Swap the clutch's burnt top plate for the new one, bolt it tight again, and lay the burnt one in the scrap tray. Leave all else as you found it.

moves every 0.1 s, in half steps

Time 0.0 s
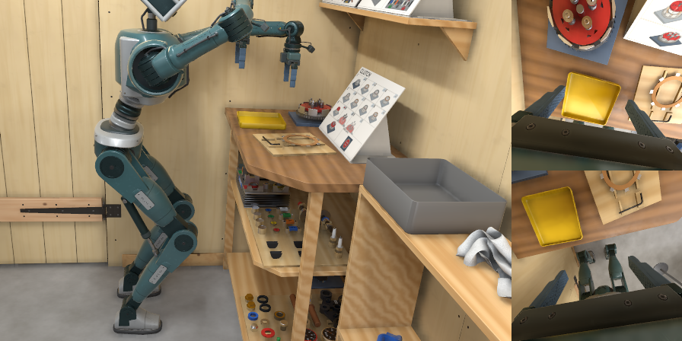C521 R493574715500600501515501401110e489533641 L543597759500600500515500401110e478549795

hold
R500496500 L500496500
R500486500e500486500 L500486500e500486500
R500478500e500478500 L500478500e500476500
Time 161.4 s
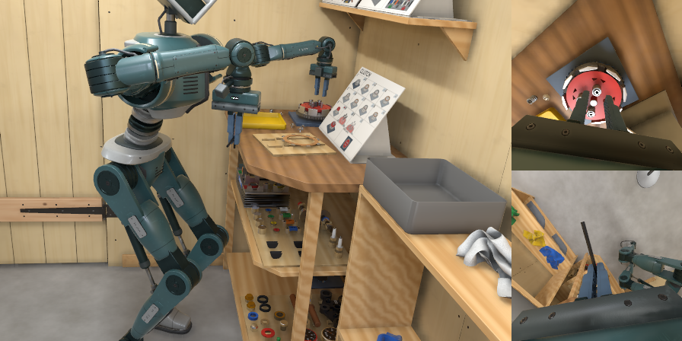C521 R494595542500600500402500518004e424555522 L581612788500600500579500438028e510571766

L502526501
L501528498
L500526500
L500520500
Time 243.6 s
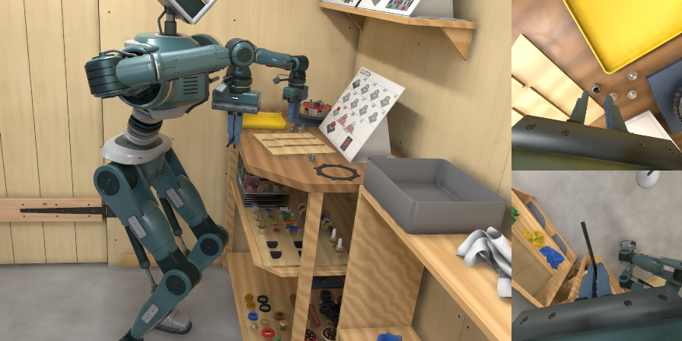C521 R494595542500600500402500518004e425555522 L548626727500600501562499578028e493571778

L499518497
L500506500
hold
hold
L499510502
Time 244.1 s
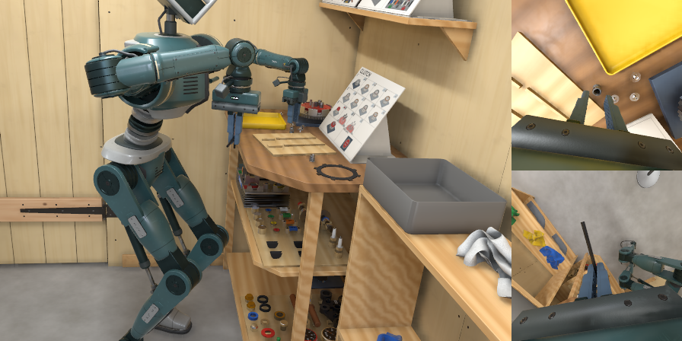C521 R494595542500600500402500518004e425555522 L548628727500600500562500579028e493571778

L499520502
L500528500
L502528501
L502526501
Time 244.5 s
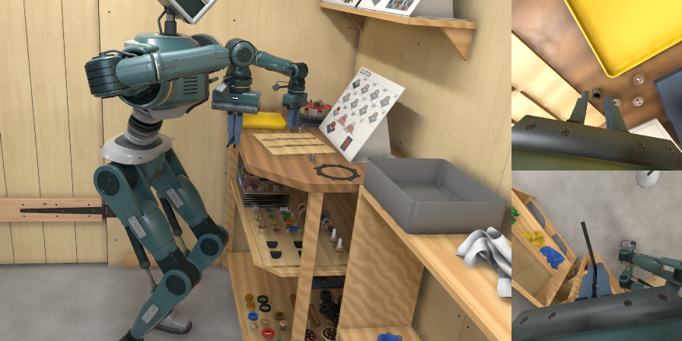C521 R494595542500600500402500518004e425555522 L548633727500600500562500579028e493572777

L500522500
hold
L500504500
hold
hold
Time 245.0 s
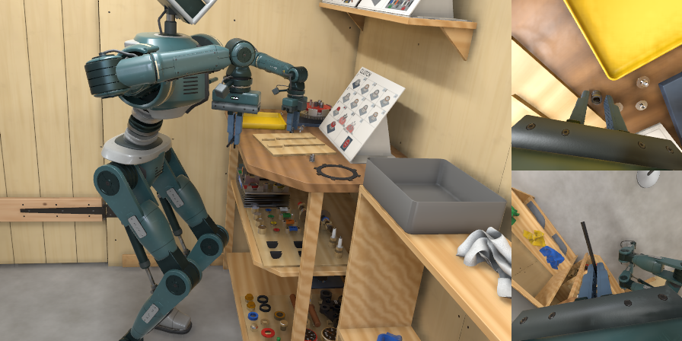C521 R494595542500600500402500518004e425555522 L548636727500600500562500579028e493572777

L500498500500500500472
hold
hold
hold
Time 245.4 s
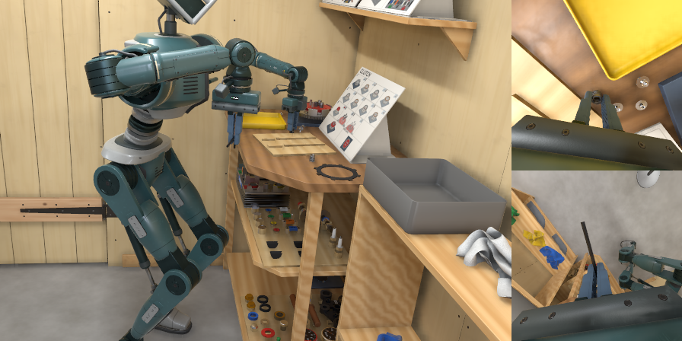C521 R494595542500600500402500518004e425555522 L548636727500600500562500579018e493572777

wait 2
L500498500
L500488500
L500472500
L500454504
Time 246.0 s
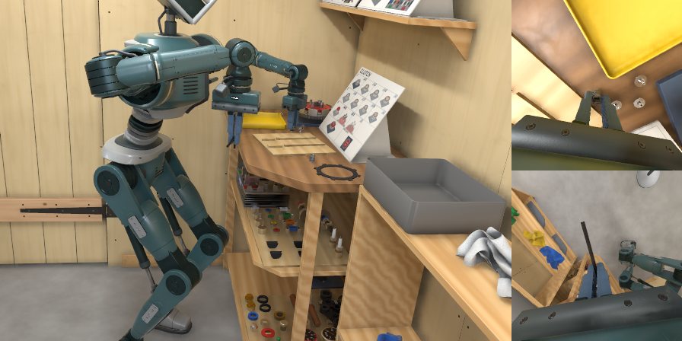C521 R494595542500600500402500518004e425555522 L548634727500600500562500579018e493572777

L504442512
L515440541
L527446570
L537456593
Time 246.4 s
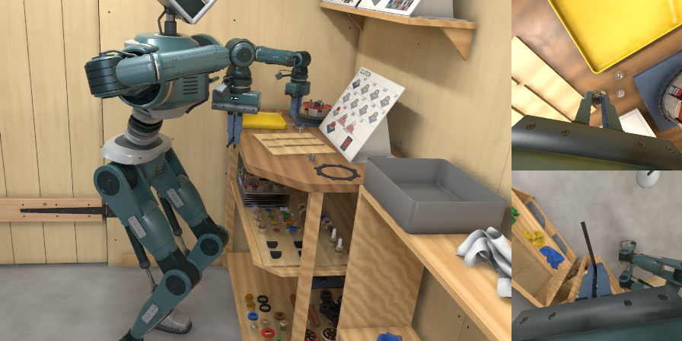C521 R494595542500600500402500518004e425555522 L551621735500600500562500579018e490570779

L543464605
L543468609
L543466609
L543466609
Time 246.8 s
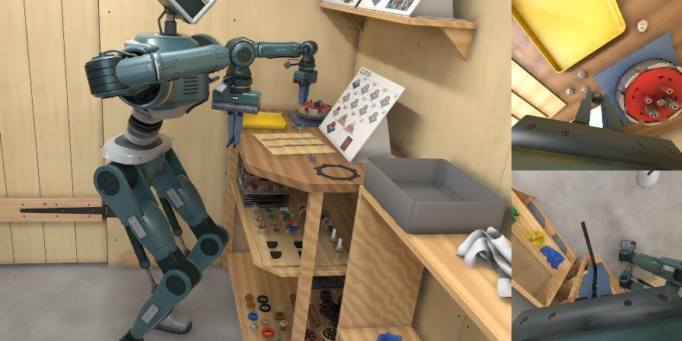C521 R494595542500600500402500518004e425555522 L560613758500600500562500579018e489569779

L543468609
Re499500502 L542470602501502498500e532496485
L538476592
L531492571
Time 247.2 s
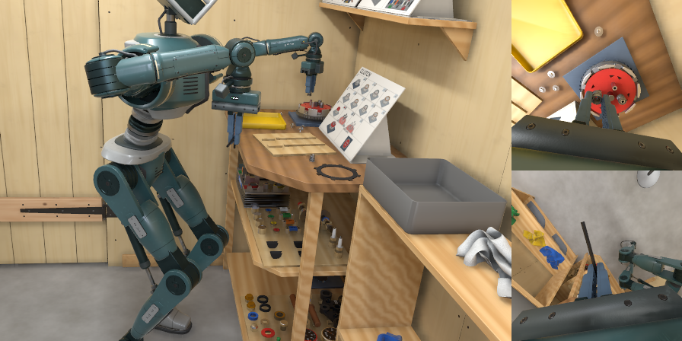C521 R494595542500600500402500518004e425555522 L568607780500600499562501578018e495569776

L520514550
L511526526
L505526509
L502516501
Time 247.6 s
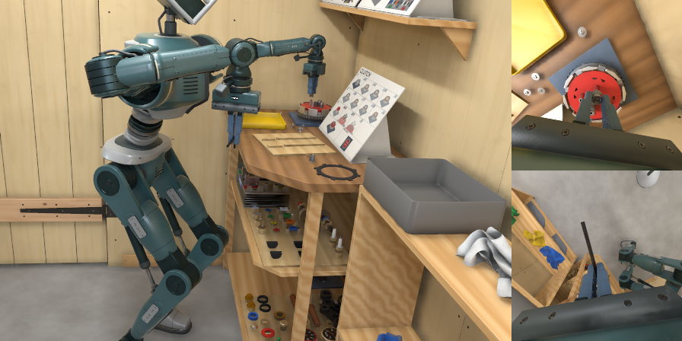C521 R494595542500600500402500518004e425555522 L571611787500600500562500578018e498569775

hold
hold
hold
L500508500
L500516500
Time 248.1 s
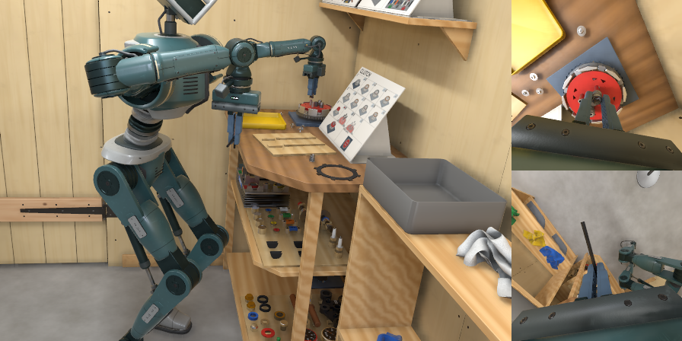C521 R494595542500600500402500518004e425555522 L571612786500600500562500578018e498569775

L500520500
L500520500
L498522499
L500520500
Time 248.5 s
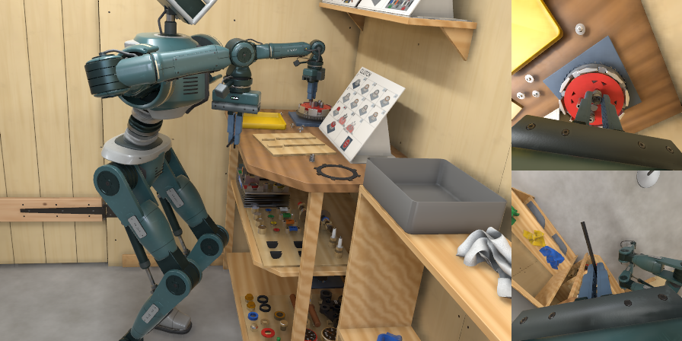C521 R494595542500600500402500518004e425555522 L571616786500600500563500578018e497570775

L500518500
L500516500
L500510500
hold
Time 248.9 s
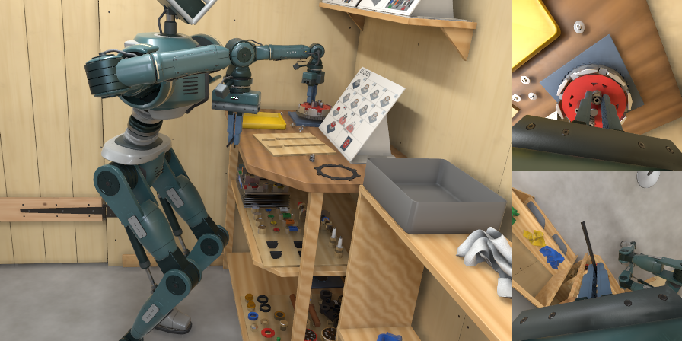C521 R494595542500600500402500518004e425555522 L571619786501600500563500578018e497571775

hold
L500502500500498500510
L500500500
L499498502
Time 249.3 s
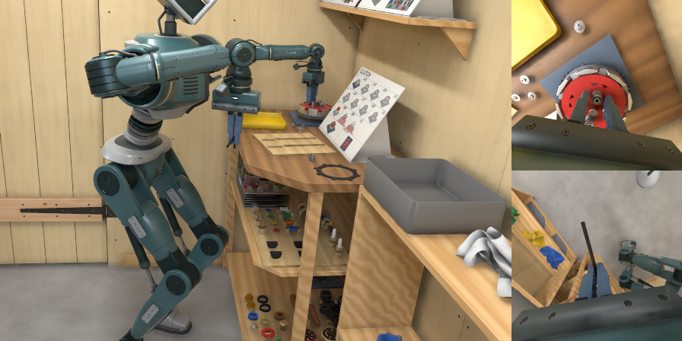C521 R494595542500600500402500518004e425555522 L571619786500600500562500579028e497571775

L500492500
L500482500
L501470498
L499456491500504500500
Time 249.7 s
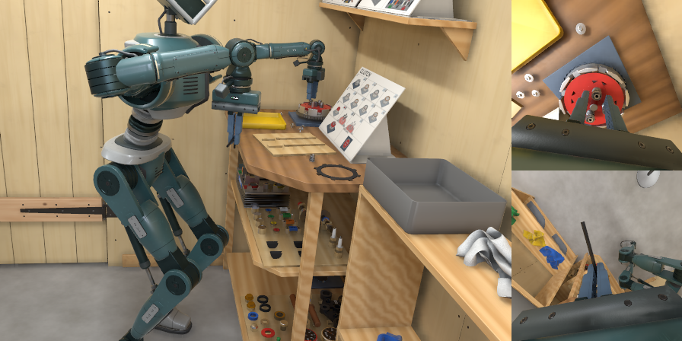C521 R494595542500600500402500518004e425555522 L571615786501600500562500578028e497570775

L497450475499508502500
L494468441500518500500
L493494408500530500500
L490512388500536500500
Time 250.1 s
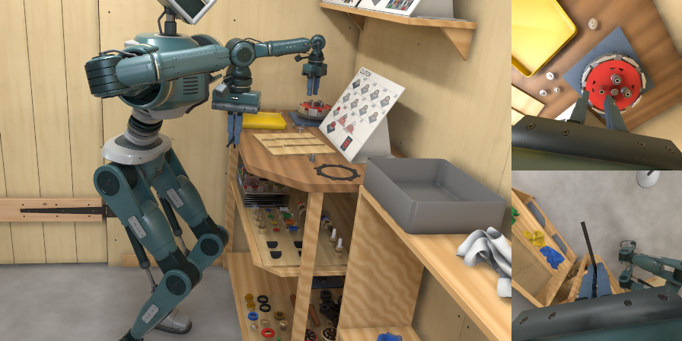C521 R494595542500600500402500518004e425555522 L570609772501600500574499567028e496569776

L490518379499540502500
L490518374499540502500
L490518374500540500500
L490518374500540500500
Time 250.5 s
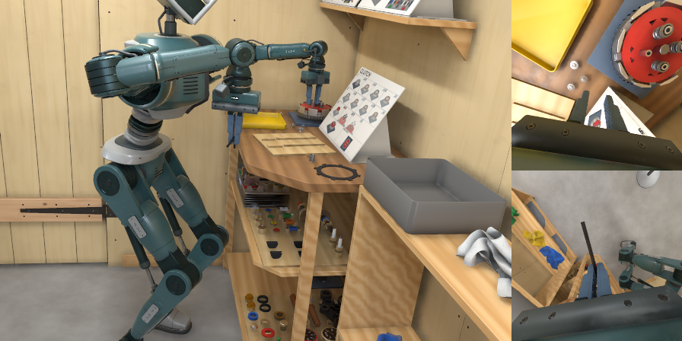C521 R494595542500600500402500518004e425555522 L568613745501600501590499543028e499571774

L490518374497540501500e537502479
L490518374497540501500
L489518376500538500500
L489520376500538500500
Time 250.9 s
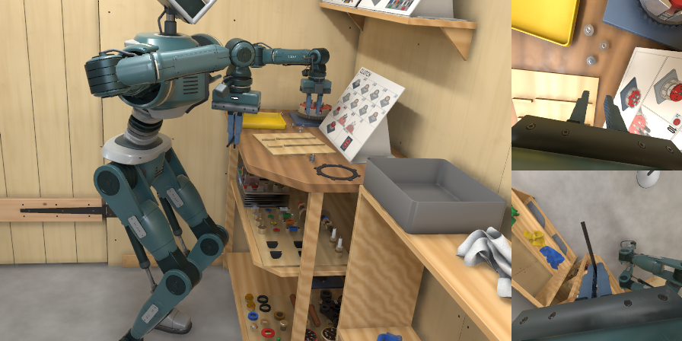C521 R494595542500600500402500518004e425555522 L565617718500600501599500515028e508572768

L491518377500540500500
L491518377499540502500
L491518377499540502500
L489518376498540499500e557506426
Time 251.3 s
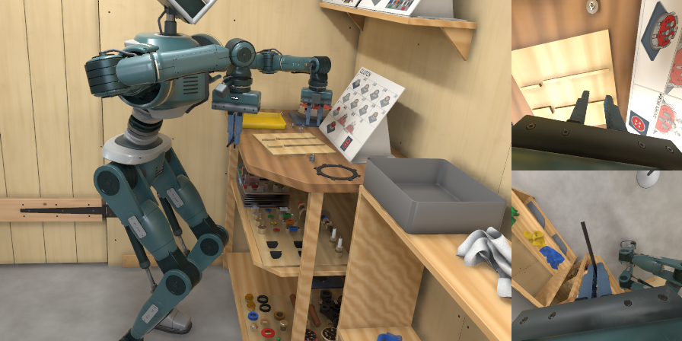C521 R494595542500600500402500518004e425555522 L563621692500600501599501485028e520575755

L489516376498538499500
L491516377498538499500
L490518379500538500500
L489516385500538500500
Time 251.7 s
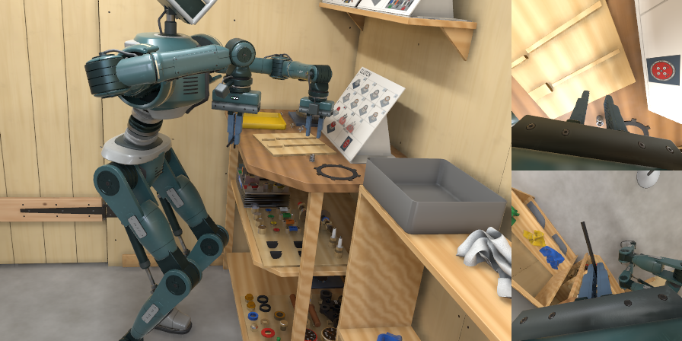C521 R494595542500600500402500518004e425555522 L561625666500600500591500458028e531577737

L490514394500534500500
L494512411498528499500
L495510429498522499500
L497508451498516499500
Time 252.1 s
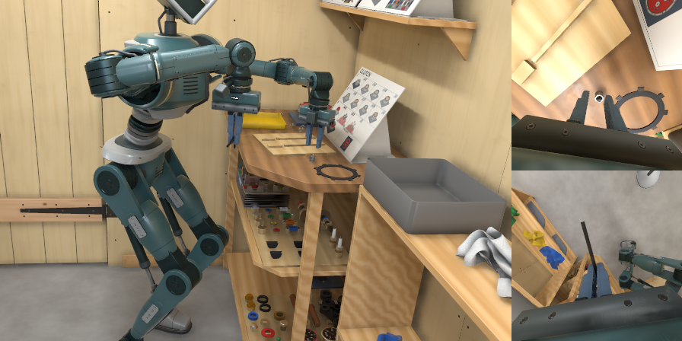C521 R494595542500600500402500518004e425555522 L559627648500600500581500441028e536578720

L497504466500510500500
L498502484500506500500
L500500496
hold
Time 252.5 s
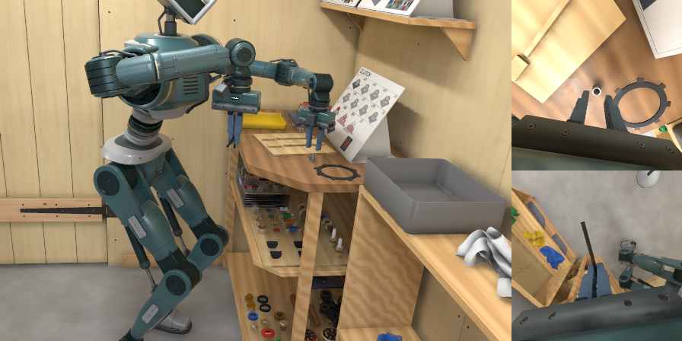C521 R494595542500600500402500518004e425555522 L559628645500600500578500438028e536578716

L500500500
L500502500
L499510502
L500520504
L501526503
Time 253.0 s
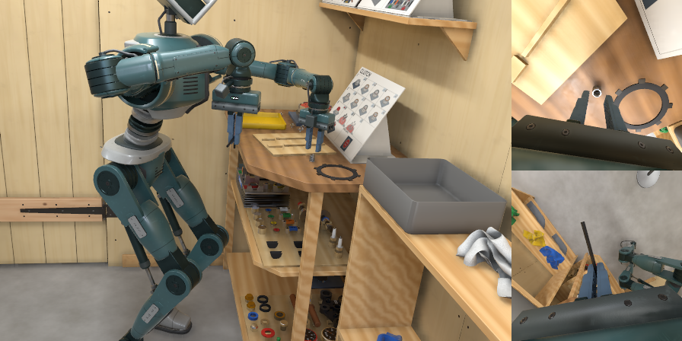C521 R494595542500600500402500518004e425555522 L559630645500600500578500438028e536579716

L500528500
L500526500
L500522500
L500512500
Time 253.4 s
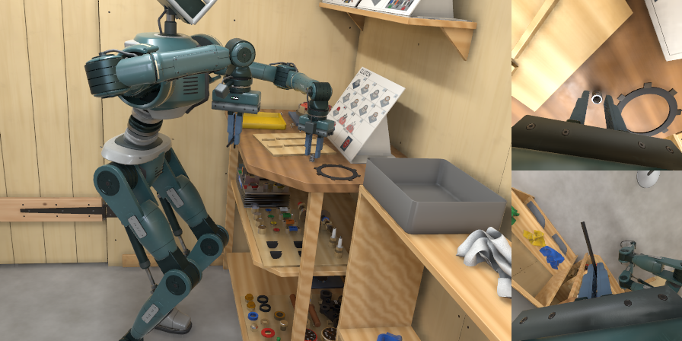C521 R494595542500600500402500518004e425555522 L559635645500600500578500438028e536582716

hold
L500500500
hold
L500500500500500500472
hold
